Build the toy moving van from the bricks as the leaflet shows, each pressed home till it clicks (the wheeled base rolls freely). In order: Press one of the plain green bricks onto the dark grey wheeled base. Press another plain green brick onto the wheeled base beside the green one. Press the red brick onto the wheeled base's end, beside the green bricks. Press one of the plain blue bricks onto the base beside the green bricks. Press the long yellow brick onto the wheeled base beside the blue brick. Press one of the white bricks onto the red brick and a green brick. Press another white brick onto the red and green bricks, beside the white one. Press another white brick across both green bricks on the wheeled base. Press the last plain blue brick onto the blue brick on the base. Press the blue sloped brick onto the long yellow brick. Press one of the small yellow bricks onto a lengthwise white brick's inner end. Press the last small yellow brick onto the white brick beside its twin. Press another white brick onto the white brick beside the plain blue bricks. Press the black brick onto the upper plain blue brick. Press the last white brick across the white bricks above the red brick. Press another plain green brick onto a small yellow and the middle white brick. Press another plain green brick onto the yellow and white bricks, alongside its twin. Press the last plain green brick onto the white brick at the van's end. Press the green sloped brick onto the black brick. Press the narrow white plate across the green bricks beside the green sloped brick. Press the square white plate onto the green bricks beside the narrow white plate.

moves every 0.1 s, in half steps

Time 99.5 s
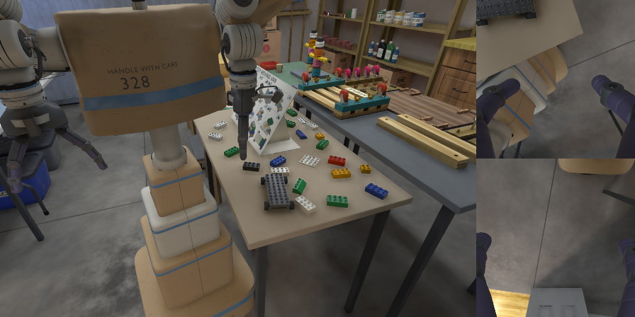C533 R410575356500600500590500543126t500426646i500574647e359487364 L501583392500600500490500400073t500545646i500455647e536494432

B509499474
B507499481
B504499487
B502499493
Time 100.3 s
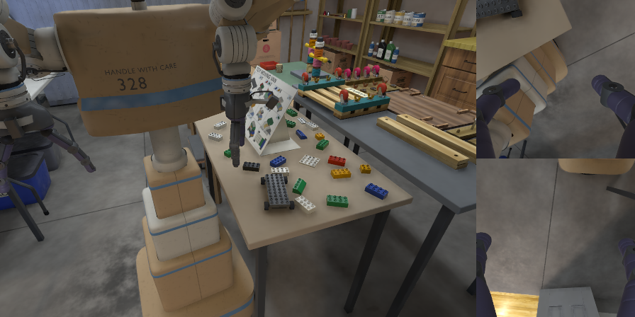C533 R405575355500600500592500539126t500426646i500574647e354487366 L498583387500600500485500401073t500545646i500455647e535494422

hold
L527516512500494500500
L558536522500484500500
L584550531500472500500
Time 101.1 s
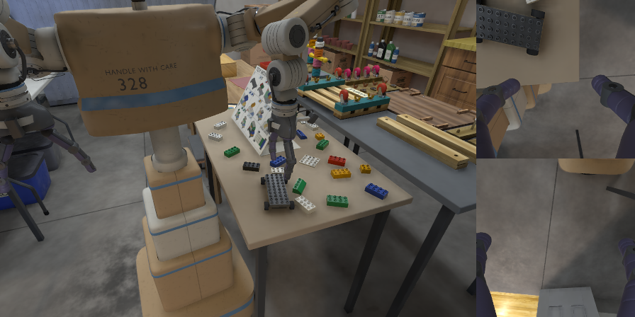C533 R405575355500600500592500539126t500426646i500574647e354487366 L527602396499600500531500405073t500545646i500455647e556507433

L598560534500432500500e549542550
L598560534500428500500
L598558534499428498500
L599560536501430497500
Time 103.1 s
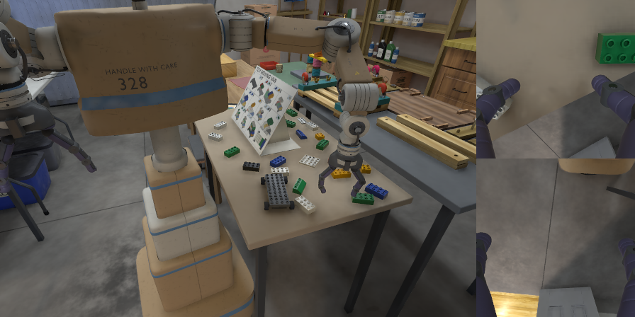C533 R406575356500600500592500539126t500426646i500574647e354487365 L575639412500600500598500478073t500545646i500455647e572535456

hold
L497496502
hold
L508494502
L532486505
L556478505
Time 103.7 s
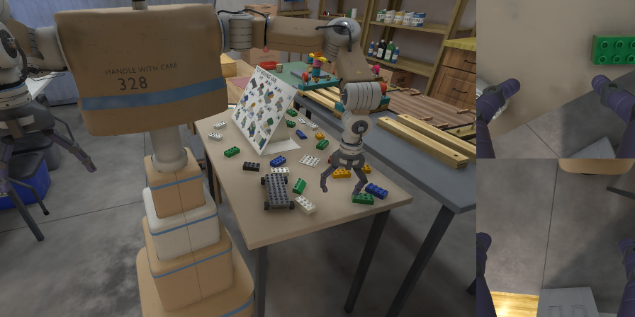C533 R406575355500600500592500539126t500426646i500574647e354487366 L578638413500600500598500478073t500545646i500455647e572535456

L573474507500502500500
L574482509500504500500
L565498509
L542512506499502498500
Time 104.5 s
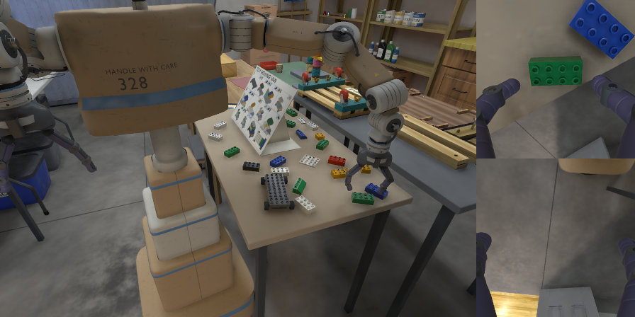C533 R406575355500600500592500539126t500426646i500574647e354487366 L597639414500600500597500476073t500545646i500455647e570538452

hold
hold
L498516501
L498536501t500496500i500505500
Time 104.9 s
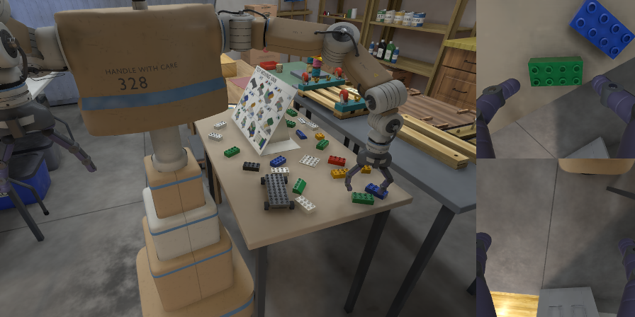C533 R406575356500600500592500539126t500426646i500574647e354487366 L597640414500600499597500476073t500545646i500455647e570539452

L497534502
L498518501t500496500
L498506501t500495500i500505500
L497500502t500495500i500505500
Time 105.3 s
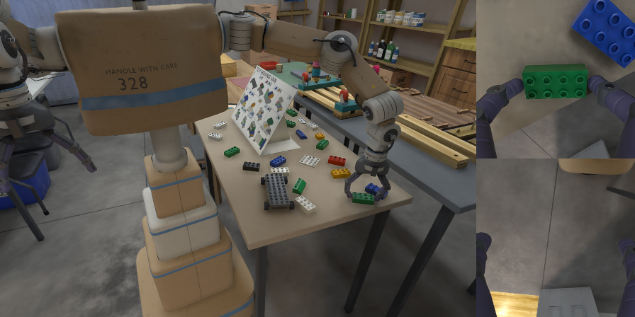C533 R406575355500600500592500539126t500426646i500574647e354487366 L597646414500600500597500476065t500541646i500460647e569543450

Lt500495500i500505500
L497492502t500495499i500507499
L497480502502496499500t500483496i500525494
L495464503502488499500t500472492i500541486
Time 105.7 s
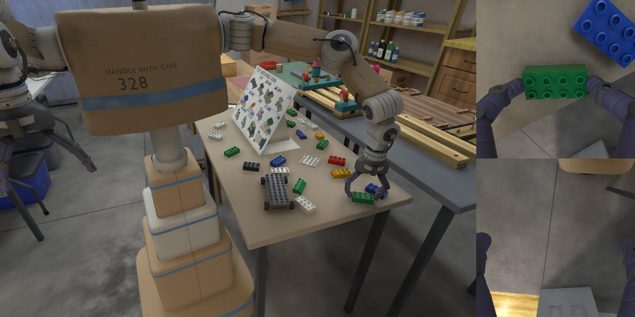C533 R406575356500600500592500539126t500426646i500574647e354487366 L597646414500600500597500476060t500538646i500462647e569542450

L480446502500466500500t500469490i500546482
L457440506500444500500t500468490i500547482
L423454509500430500500
L393472510500424500500
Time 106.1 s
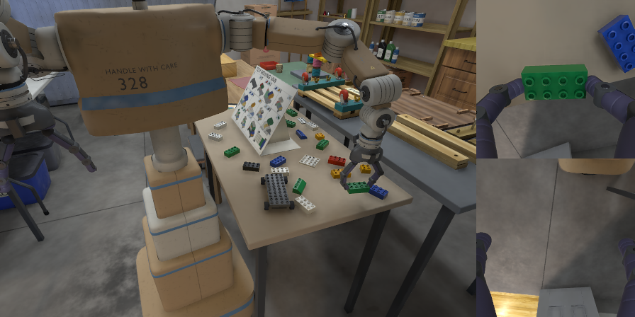C533 R406575356500600500592500539126t500426646i500574647e354487366 L591636415500600500600500506057t500536646i500463646e572536459

L380482511501420502500e505496525
L378486512501418502500
L374486514501414502500
L379486513499418503500
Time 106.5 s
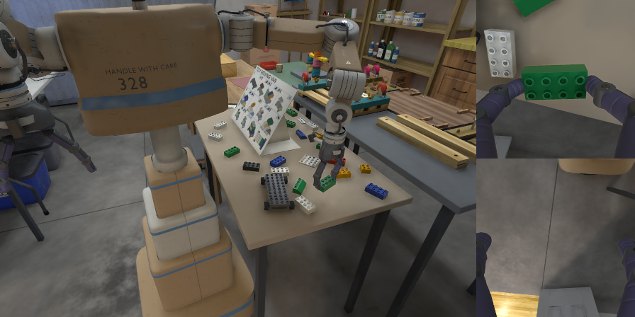C533 R406575355500600500592500539126t500426646i500574647e354487365 L563632417501600500574499567057t500536646i500463646e573536463

L376486513499418503500
L380490511501420502500
L395500509501424502500e483504438
L414512510499430503500e480502440
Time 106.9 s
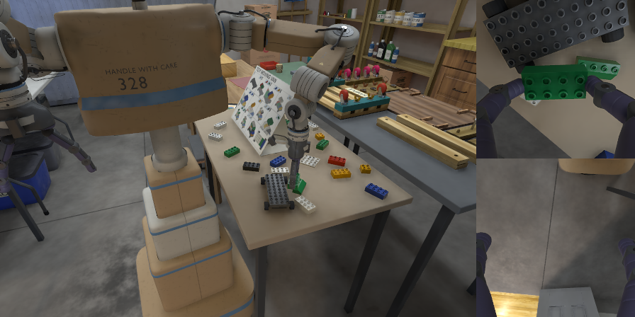C533 R406575356500600500592500539126t500426646i500574647e354487366 L538630419501600500525500597057t500536646i500463646e571538454

L447522507499450503500
L475526505501472502500
L493516504
L499506503501496502500
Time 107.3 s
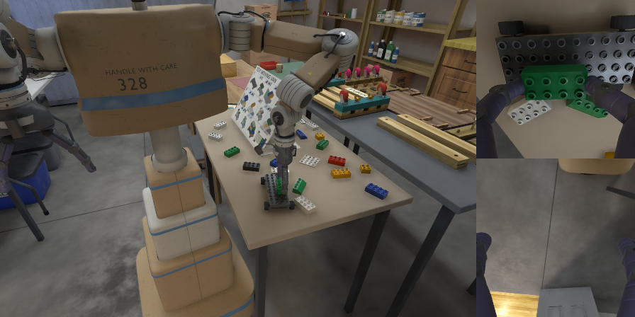C533 R405575355500600500592500539126t500426646i500574647e354487366 L531635420501600500500500600057t500536646i500463646e568541448

hold
hold
L498496501
hold
L501498502
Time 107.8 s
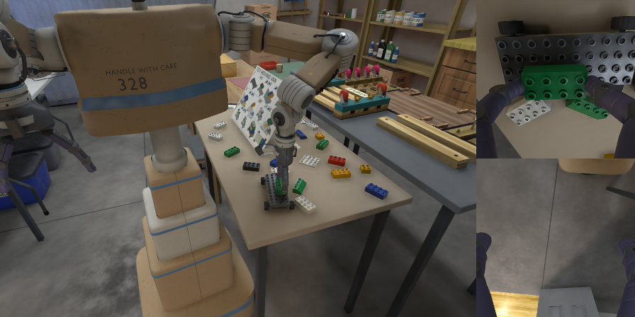C533 R405575355500600500592500539126t500426646i500574647e354487366 L531635420500600500500500600057t500536646i500463646e569541449

L504500502497500499500
L502502503
L498504501
L497506502
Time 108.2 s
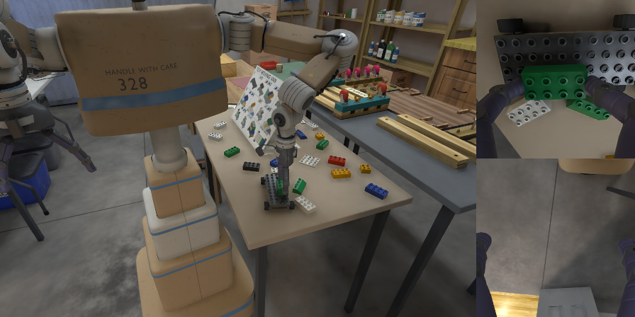C533 R406575356500600500592500539126t500426646i500574647e354487366 L532636420500600499499501600057t500536646i500463646e569542449

L497506502
L501506502
L505502502
hold
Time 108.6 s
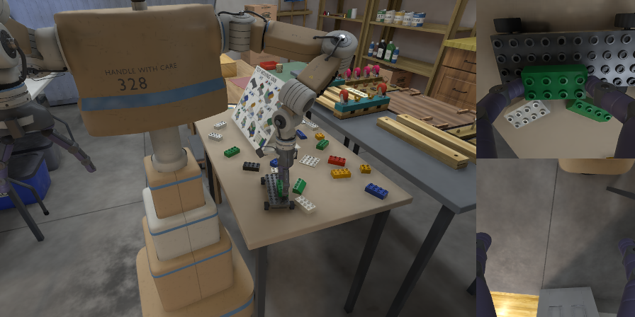C533 R405575355500600500592500539126t500426646i500574647e354487366 L532638420500600499500501600057t500536646i500463646e569542450

L500500500
L498506501
L498516501
L499522503
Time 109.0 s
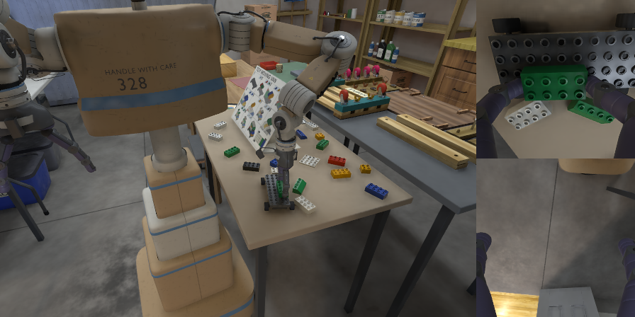C533 R405575355500600500592500539126t500426646i500574647e354487366 L532638420500600499500501600056t500536645i500463646e569543450

L498524505
L498516505500500500500
L498508505
L498502505
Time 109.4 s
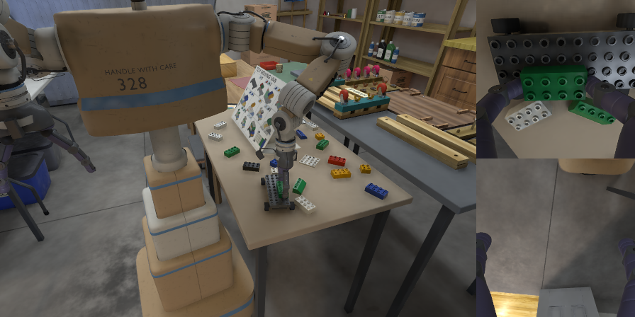C533 R405575355500600500592500539126t500426646i500574647e354487365 L532639420500600499500501600056t500535645i500462646e569543449

hold
hold
hold
hold
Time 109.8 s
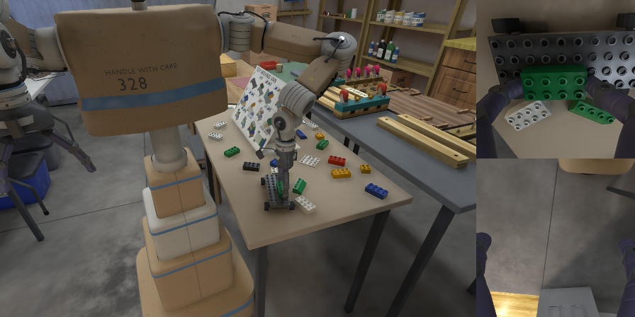C533 R405575355500600500592500539126t500426646i500574647e354487366 L532639420500600499500501600056t500536645i500463646e569543450

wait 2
Lt500479495i500532491
L498500505t500495499i500508499
L498498505t500502500i500499500
L499496503t500504500i500497500
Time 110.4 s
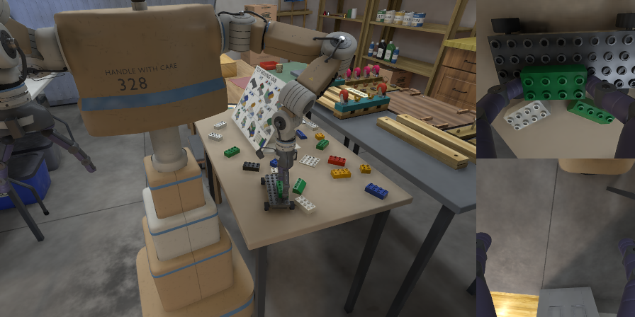C533 R405575355500600500592500539126t500426646i500574647e354487366 L532639420500600499500501600059t500537645i500461646e569543450

L499492503t500507500i500494500
L499478503t500508500i500493500
L504462507500502500500t500506501i500495500
L521454525500504500500i500498500
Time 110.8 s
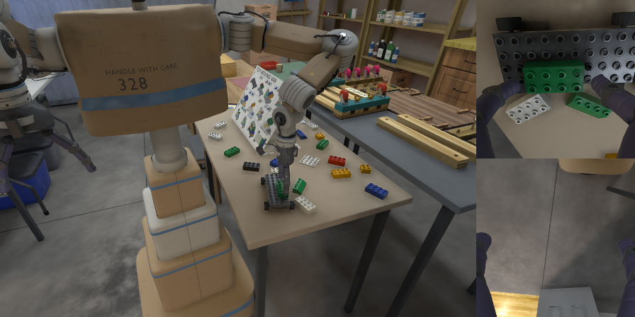C533 R406575355500600500592500539126t500426646i500574647e354487366 L532636420500600499500501600072t500544645i500455646e570541451

L540458546500508500500
L559474568500512500500
L570490580502516499500
L572500583502520499500
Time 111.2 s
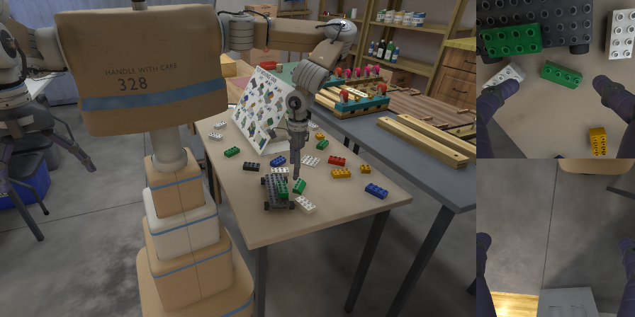C533 R405575355500600500592500539126t500426646i500574647e354487366 L543629431500600498507501600075t500546646i500455646e574536472

L573502580500522500500
L574504582502526499500
L573504585501528497500
L567504586502528499500
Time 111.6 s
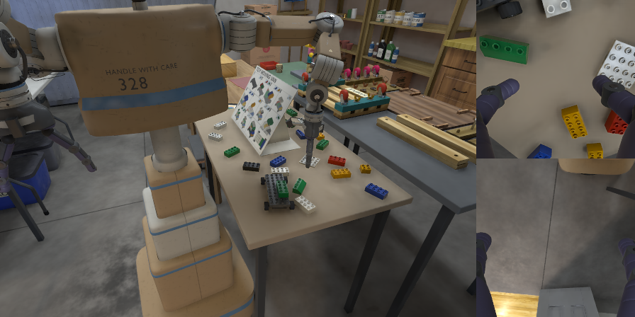C533 R406575356500600500592500539126t500426646i500574647e354487366 L561630451500600499527501596075t500546646i500455646e571534497

L564504593502528499500
L554506596500528500500
L548506601499528498500
L544504599501528497500
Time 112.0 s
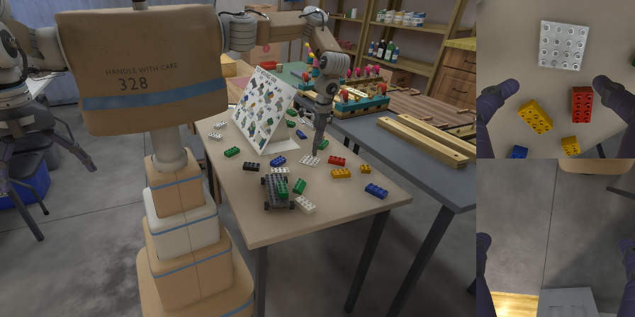C533 R406575356500600500592500539126t500426646i500574647e354487366 L573632472499600499546501589075t500546646i500455646e563530515

L544502599502524499500
L546504602502522499500
L546508598499518498500
L539516586499514498500
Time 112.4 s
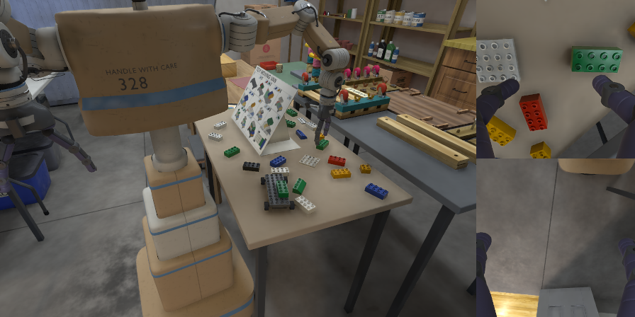C533 R406575356500600500592500539126t500426646i500574647e354487365 L582633491499600500558501581075t500546646i500455646e557527523

L530524570502510499500
L516528537
L503526514
L498514505
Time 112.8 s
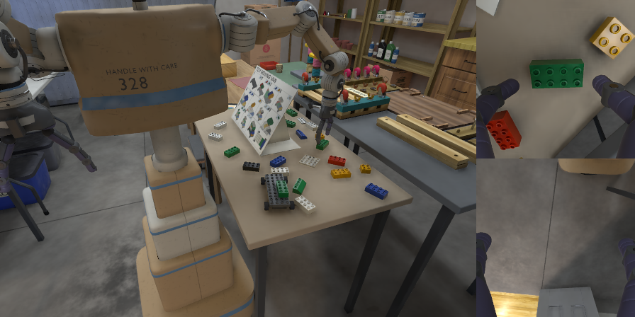C533 R406575356500600500592500539126t500426646i500574647e354487365 L588640503499600500563500578075t500546646i500455646e558528522

hold
hold
L499510498499502498500
L502524496t500495500i500505500
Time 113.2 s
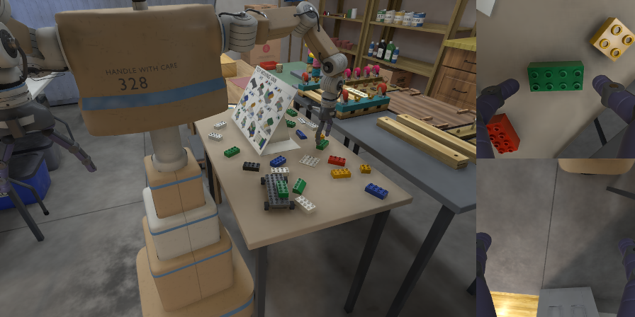C533 R406575356500600500592500539126t500426646i500574647e354487365 L588642503500600500563500577075t500546646i500455646e558528522

L502524499
L500516500t500495500i500505500
L498506501t500495500i500505500
L496500500t500495500i500505500
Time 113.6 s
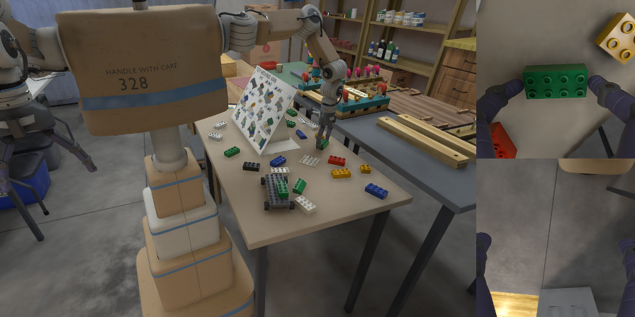C533 R406575356500600500592500539126t500426646i500574647e354487365 L589646503500600500563500577064t500540646i500460646e561530519

Lt500495500i500505500
L498494501t500499500i500502500
L498480501500494500500t500488498i500518497
L496464498500482500500t500476494i500535490
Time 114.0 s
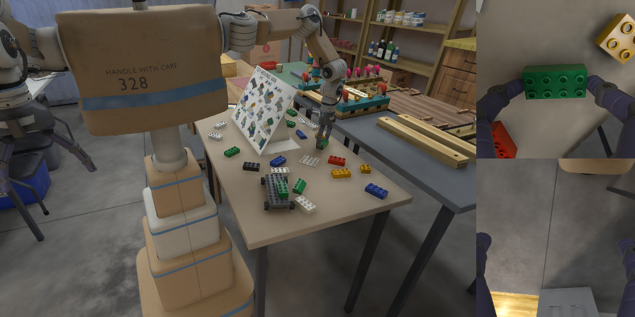C533 R406575356500600500592500539126t500426646i500574647e354487365 L589645503500600500562500578060t500538646i500462646e560530520

L487448485500458500500t500468490i500546483
L476440465500432500500i500544483e479494523
L462456441500422500500t500467489i500546482e489504513
L451474417500424500500e507514492
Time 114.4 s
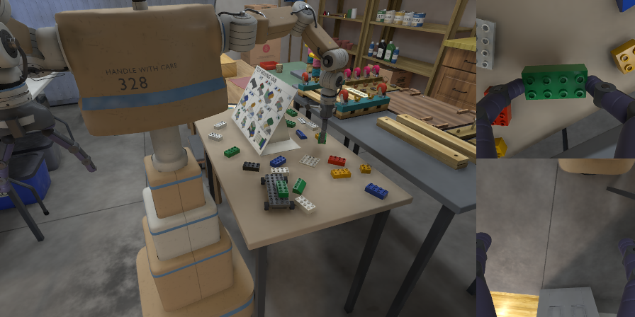C533 R406575356500600500592500539126t500426646i500574647e354487365 L586635497501600500531500595057t500536646i500463646e556528525

L443484404500450500500t500468490e523516471
L440486398499478503500e532516459
L436484396
L435484397
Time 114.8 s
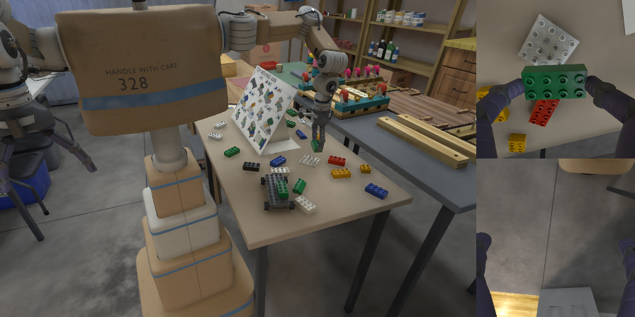C533 R406575355500600500592500539126t500426646i500574647e354487365 L572632473500600500500500600057t500536645i500463646e562531516

L431484399
L428484398
L421484405
L412484414
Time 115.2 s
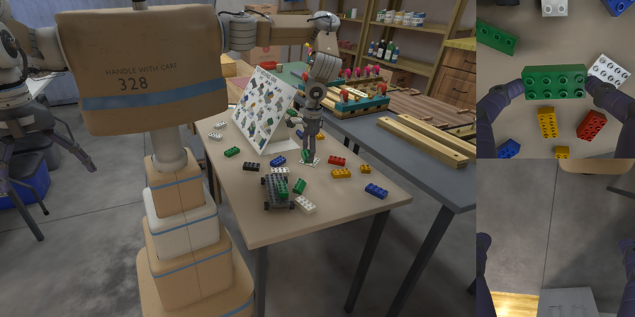C533 R406575355500600500592500539126t500426646i500574647e354487366 L559629454500600500501500600057t500536645i500463646e572534496

L407484417e521508362
L407484417
L409484416e491492342
L409486416e470478338
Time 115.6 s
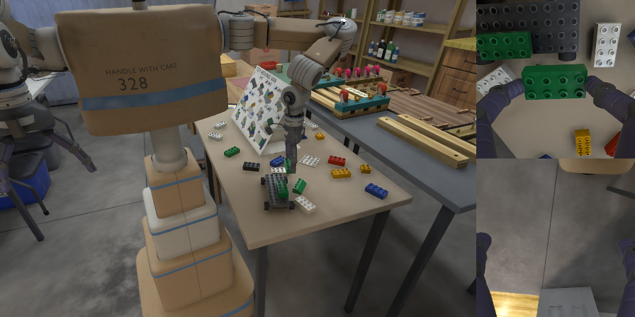C533 R406575355500600500592500539126t500426646i500574647e354487366 L540627436500600500500500600057t500536645i500463646e574535465

L419496426e460482360
L434508441
L457520465
L483524487
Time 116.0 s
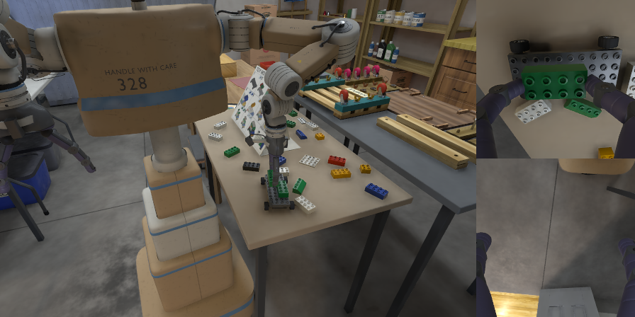C533 R405575355500600500592500539126t500426646i500574647e354487366 L524628420500600500500500600057t500536645i500463646e566534441

L496516500
L499506503
hold
hold
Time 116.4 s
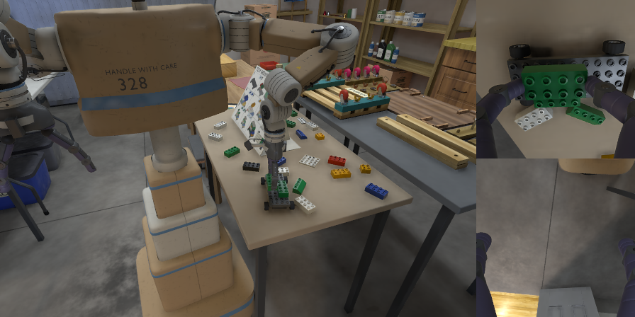C533 R406575356500600500592500539126t500426646i500574647e354487366 L523631420500600500500500600057t500536645i500463646e565536441

L498496501
hold
L501504502
L502518503499500498500
L502526503
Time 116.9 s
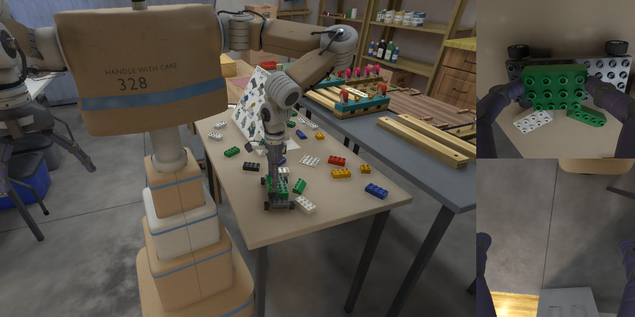C533 R405575355500600500592500539126t500426646i500574647e354487366 L524632420500600500500500600057t500536645i500463646e565538441

L501524502
L499516503
L499512503
L501506502
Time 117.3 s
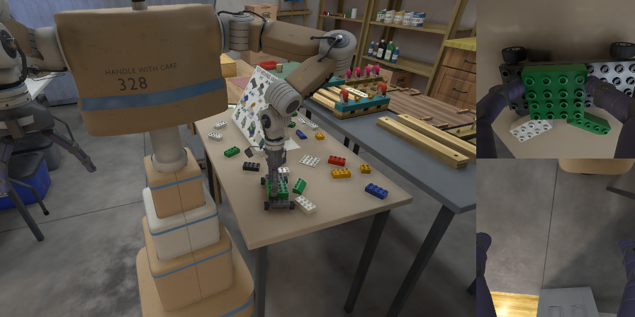C533 R405575355500600500592500539126t500426646i500574647e354487366 L524637420500600500500500600056t500536645i500463646e565541441

L504502502
L504500502
L499500503
L498506501
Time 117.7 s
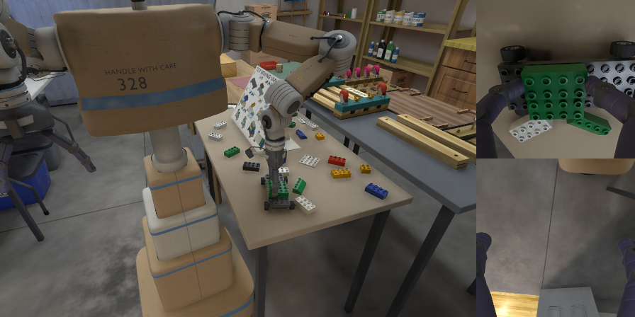C533 R405575355500600500592500539126t500426646i500574647e354487366 L524638420500600500500500600057t500536645i500463646e565541441

L498516501
L499522503
L500526504
L500518504
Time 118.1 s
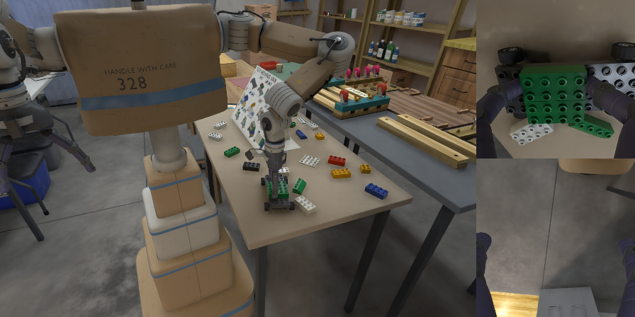C533 R405575356500600500592500539126t500426646i500574647e354487365 L524639420500600499500501600056t500535645i500462645e565542441

L498506505
L500502504
hold
hold
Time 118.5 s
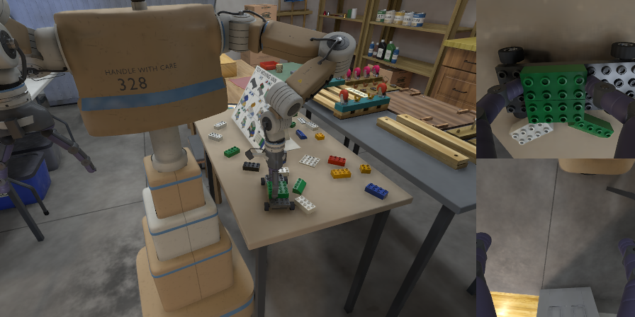C533 R405575355500600500592500539126t500426646i500574647e354487365 L524639420500600499500501600056t500535645i500462646e565542441

hold
L500500504t500484497i500525495
L499498503t500499500i500501500
L499498503t500502500i500498500
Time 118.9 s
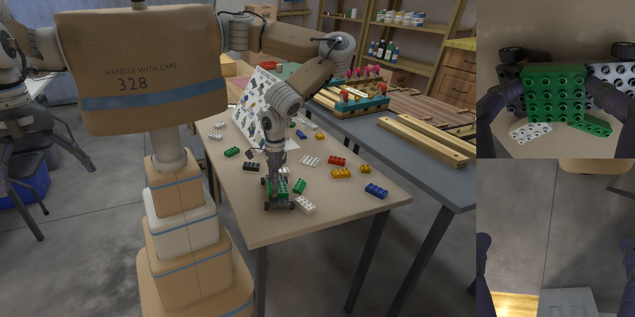C533 R405575355500600500592500539126t500426646i500574647e354487366 L524639420500600499500501600059t500537645i500461646e565542441

L499494503t500504500i500496500
L499480503500504500500t500508500i500494500
L502464503500514500500t500509500i500493500
L522456519500532500500t500506501i500496501
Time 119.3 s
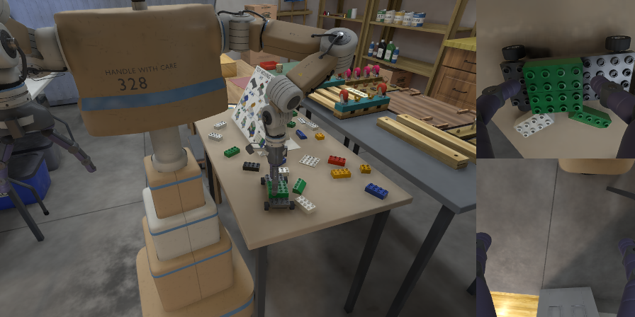C533 R405575355500600500592500539126t500426646i500574647e354487366 L525635420500600500505500600071t500544645i500456646e566540442

L547456535500550500500t500502501i500499501
L574472557500564500500e538468600
L592490570500572500500
L602498575502578499500
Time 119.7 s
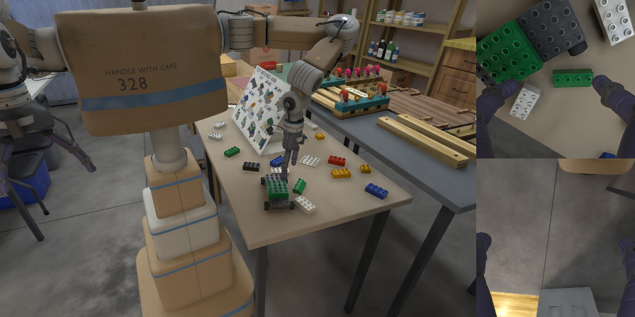C533 R405575355500600500592500539126t500426646i500574647e354487366 L539629431500600499547501588075t500546646i500455647e574534463

L603502577502582499500
L603506577501584497500
L600510575499584498500
L599510573501584497500
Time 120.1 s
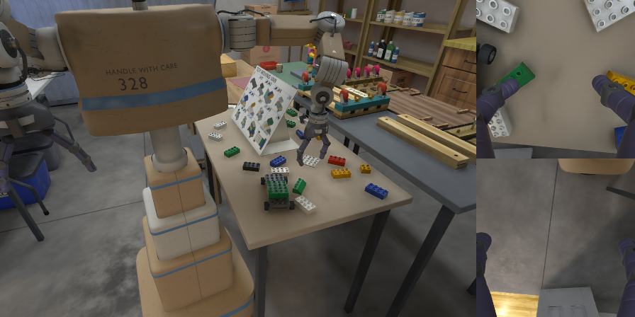C533 R406575356500600500592500539126t500426646i500574647e354487366 L564631449499600499592501539074t500546646i500455647e573534493

L599510573501582497500
L602510575501580497500
L598512571501576497500
L587520564501572497500
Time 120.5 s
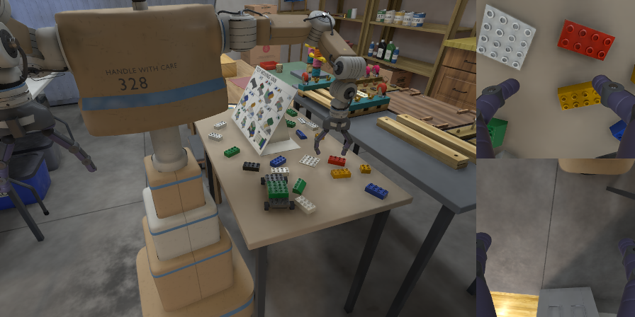C533 R406575356500600500592500539126t500426646i500574647e354487366 L586635465499600500598501482074t500546646i500455647e568534505

L567528549501562497500
L540530530501544497500
L516528512501526497500
L502516503499512498500
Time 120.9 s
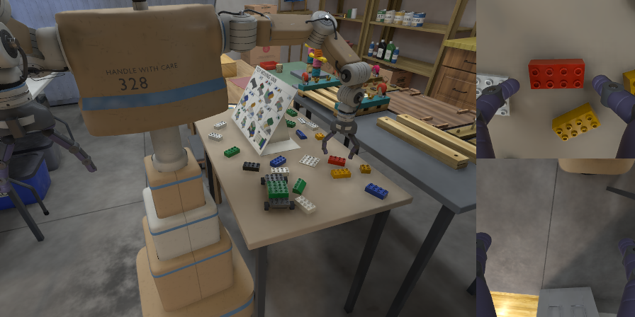C533 R406575355500600500592500539126t500426646i500574647e354487366 L594641470499600500589501455074t500546646i500455647e569534503

hold
hold
hold
L497512499
